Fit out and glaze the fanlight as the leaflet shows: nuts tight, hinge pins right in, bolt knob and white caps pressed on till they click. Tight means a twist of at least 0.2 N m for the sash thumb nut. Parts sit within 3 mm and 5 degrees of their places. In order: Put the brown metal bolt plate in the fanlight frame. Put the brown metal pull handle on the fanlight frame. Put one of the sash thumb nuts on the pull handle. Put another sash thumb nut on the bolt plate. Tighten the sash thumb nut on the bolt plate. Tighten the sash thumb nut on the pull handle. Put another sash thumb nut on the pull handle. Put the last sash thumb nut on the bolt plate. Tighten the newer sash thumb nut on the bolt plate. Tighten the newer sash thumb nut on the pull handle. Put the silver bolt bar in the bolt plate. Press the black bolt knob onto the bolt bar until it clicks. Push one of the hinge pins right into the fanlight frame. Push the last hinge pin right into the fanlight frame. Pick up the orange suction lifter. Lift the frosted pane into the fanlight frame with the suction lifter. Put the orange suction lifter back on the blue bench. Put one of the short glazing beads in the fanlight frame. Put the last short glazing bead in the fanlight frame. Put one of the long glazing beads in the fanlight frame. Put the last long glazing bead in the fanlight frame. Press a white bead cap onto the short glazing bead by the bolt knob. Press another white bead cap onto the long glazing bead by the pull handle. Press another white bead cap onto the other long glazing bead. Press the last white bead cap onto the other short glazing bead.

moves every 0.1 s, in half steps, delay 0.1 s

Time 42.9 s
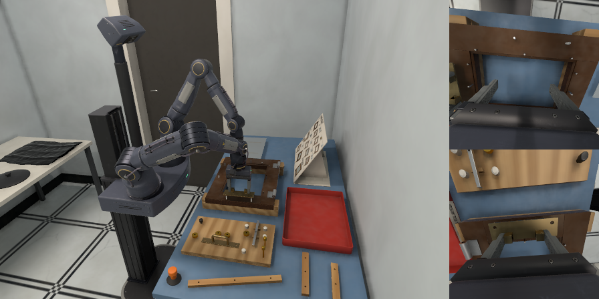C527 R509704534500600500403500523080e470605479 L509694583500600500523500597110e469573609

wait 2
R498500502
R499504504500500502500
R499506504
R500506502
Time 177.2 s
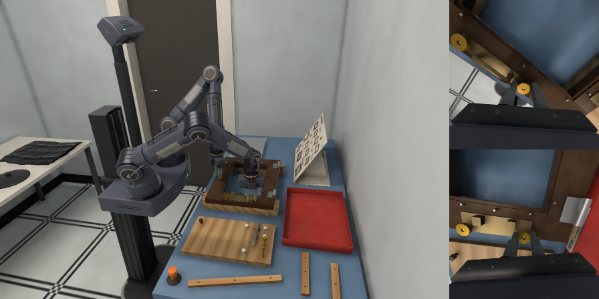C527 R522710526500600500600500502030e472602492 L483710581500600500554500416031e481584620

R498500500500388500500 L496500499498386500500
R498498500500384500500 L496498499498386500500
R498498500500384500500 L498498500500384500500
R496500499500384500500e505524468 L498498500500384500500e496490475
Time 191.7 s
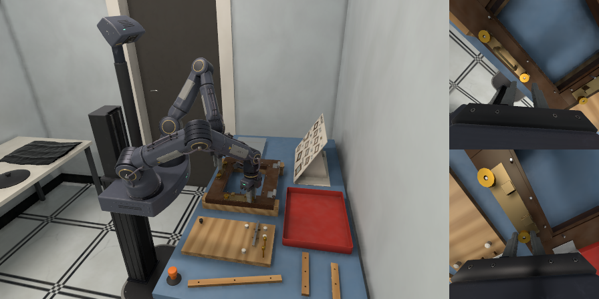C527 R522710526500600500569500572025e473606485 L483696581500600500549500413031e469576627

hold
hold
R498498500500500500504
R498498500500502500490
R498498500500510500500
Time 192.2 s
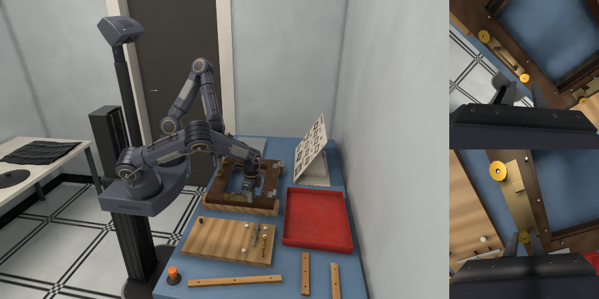C527 R522710526500600500546500589024e473607485 L483696581500600500549500413031e469576627

R498498500500518500500e500502498
R498498500500522498500
R498498500500524498500
R498498500500524500500
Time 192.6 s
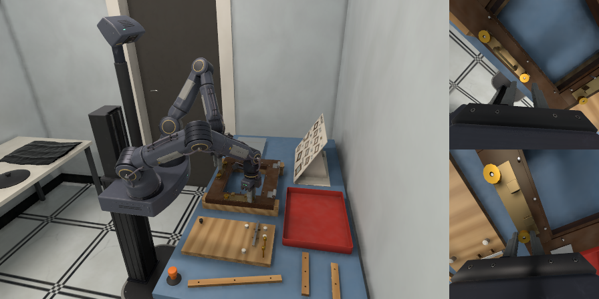C527 R522710526500600500557500582023e473606485 L483696581500600500549500413031e469576627

R498498500500524500500
R498498500500524500500
R498498500500524500500
R498498500500524500500
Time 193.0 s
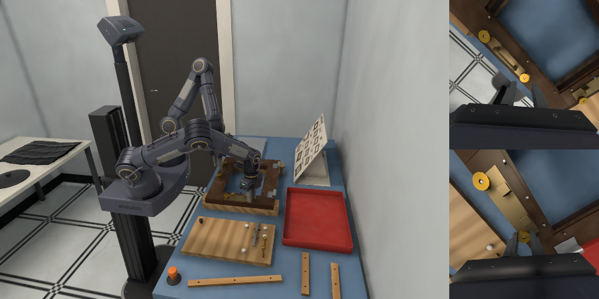C527 R522710526500600500571500571023e472605486 L483696581500600500549500413031e469576627

R498498500500524500500
R498498500500518500500
R498498500500512500500
R498498500500510500500
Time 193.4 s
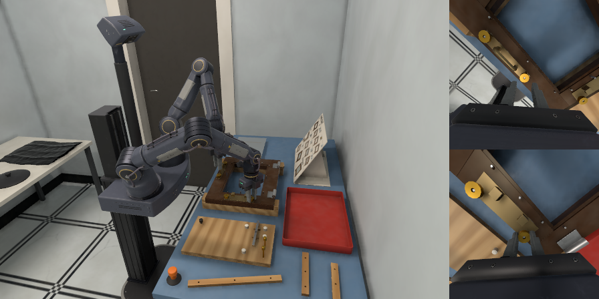C527 R522710526500600500580500561023e472605487 L483696581500600500549500413031e469576627

R498498500500510500500
R498498500500510500500
R498498500500510500500
R498498500500510500500
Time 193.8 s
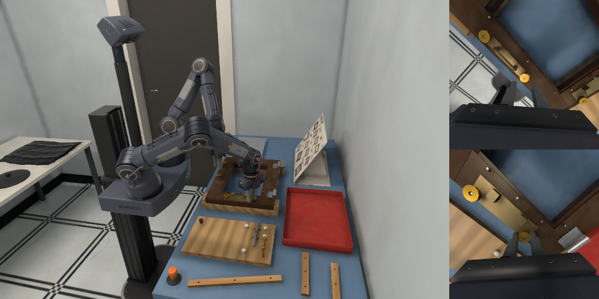C527 R522710526500600500583500556023e472604488 L483696581500600500549500413031e469576627

R498498500500500500500
hold
hold
hold
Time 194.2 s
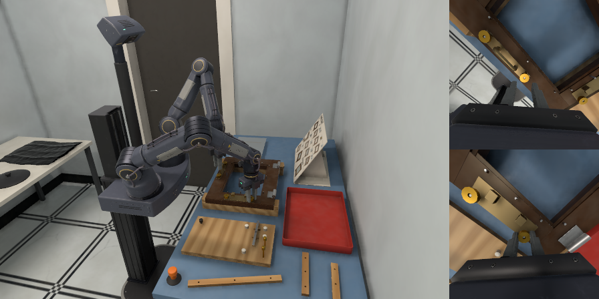C527 R522710526500600500584500555023e472604488 L483696581500600500549500413031e469576627

hold
R498498500500498500515
R498496500500500500508
hold
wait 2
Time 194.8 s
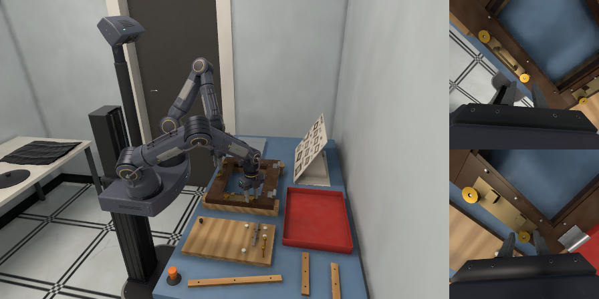C527 R522710526500600500584500555031e472604488 L483696581500600500549500413031e469576627

hold
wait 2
R498476498 L514498500500496500500
R499454494500498500500 L534496503500490500500
R500454486500490500500 L556494505500482500500
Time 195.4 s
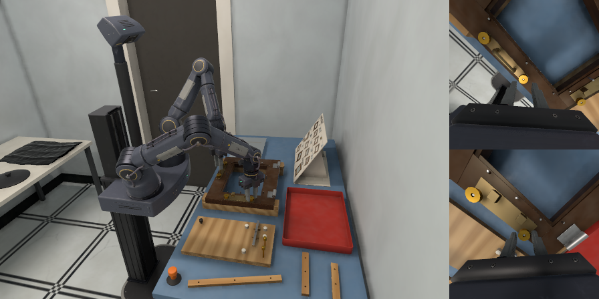C527 R523705525500600500583500555031e471602487 L486696581500600500552500415031e469577628

R500470478500480500493 L574492506500478500500
R502486478500470500500 L582492507500476500500
R501492484500464500500 L578494507500476500500
R500496490500462500500 L560494506500482498500
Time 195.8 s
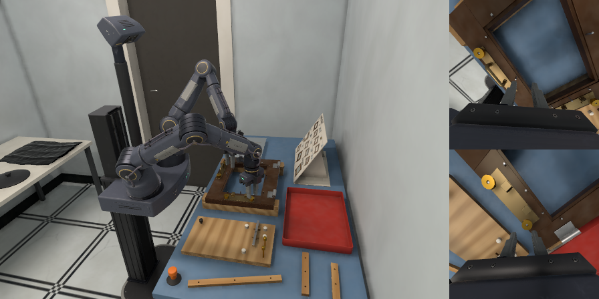C527 R523701522500600500571500571031e469600484 L503695583499600500566500425031e473580629

R500496490500462500500 L542496505500488498500
R500496490500464500500 L518496501
R500496486500462500500e499512480
R500498486500462500500e500514478 L498498500
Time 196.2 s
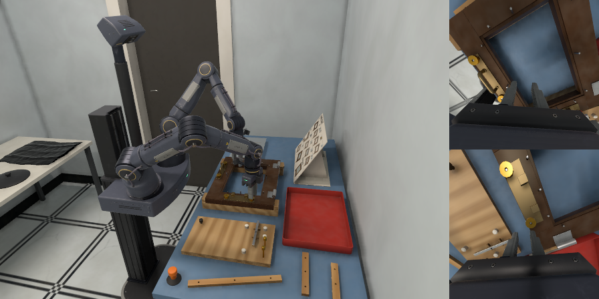C527 R524701519500600500548500587024e468602480 L509694583500600500570500429031e475582629

R498498486500462500500
R500498488500464500500
R500498486500462500500
R500498486500464500500
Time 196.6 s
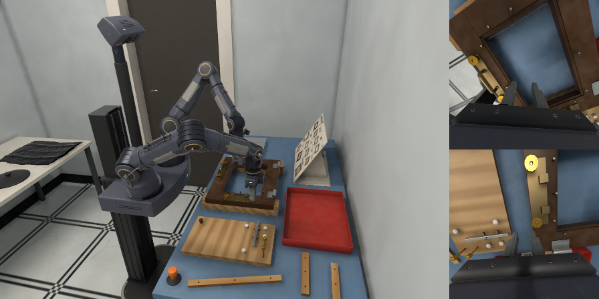C527 R524701516500600500522500597024e468603477 L509694583500600500570500428031e475582629

R501498484500464500500
R501498484500462500500
R501500484500462500500
R501500484500464500500
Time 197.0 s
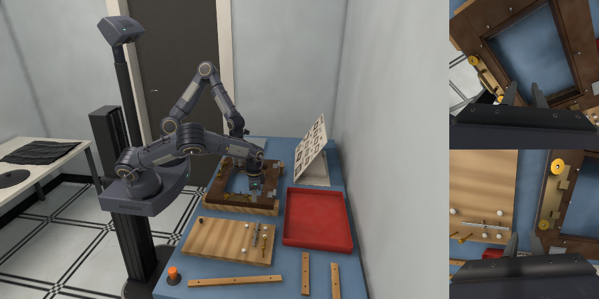C527 R524700513500600500495500600024e467605474 L509694583500600500570500428031e475582629

R501498484500464500500
R501498484500462500500e497514479
R501498484500462500500
R499500482500464500500
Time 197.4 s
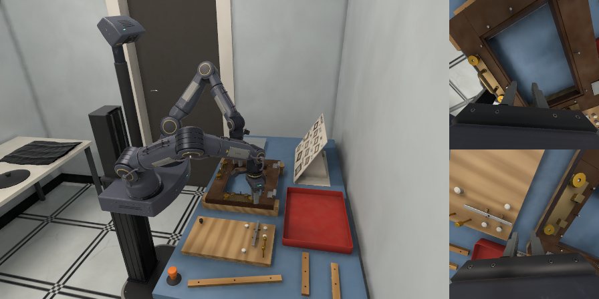C527 R525700509500600500467500595024e467607470 L509694583500600500570500428031e475582629

R501498484500464500500
R501498484500462500500
R500500486500462498500
R500500486500462498500
